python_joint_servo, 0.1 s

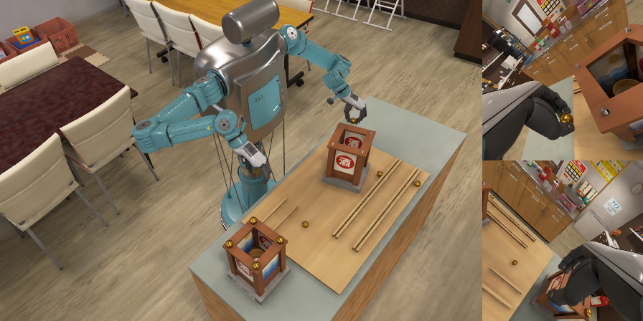R joints 111 89 -91 131 75 -74 44, 400 -361 1155, 0 0 -100, 100 0 0, 46, tips 15 16 124, 21 77 125, 4 77 125. L joints 47 39 -49 128 23 -115 81, 439 217 1021, 0 0 -100, -88 -48 0, 16, tips 14 -29 125, 23 -59 125, 6 -62 125. Torso joints 380. Base. Camera 986 -939 2101, -52 45 -73, 73 68 -10
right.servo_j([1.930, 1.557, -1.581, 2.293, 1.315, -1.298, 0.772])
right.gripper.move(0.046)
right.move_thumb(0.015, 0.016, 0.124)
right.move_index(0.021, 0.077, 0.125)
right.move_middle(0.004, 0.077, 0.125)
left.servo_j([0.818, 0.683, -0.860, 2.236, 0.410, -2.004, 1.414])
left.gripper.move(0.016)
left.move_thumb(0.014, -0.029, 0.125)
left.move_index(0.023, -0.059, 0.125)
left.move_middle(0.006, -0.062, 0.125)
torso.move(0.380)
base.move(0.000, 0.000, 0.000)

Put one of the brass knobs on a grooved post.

right.servo_j([1.931, 1.559, -1.580, 2.293, 1.317, -1.297, 0.770])
left.servo_j([1.153, 0.703, -1.155, 2.225, 0.663, -2.018, 1.701])
left.gripper.move(0.002)
left.move_thumb(0.016, -0.048, 0.119)
left.move_index(0.022, -0.051, 0.122)
left.move_middle(0.006, -0.053, 0.121)
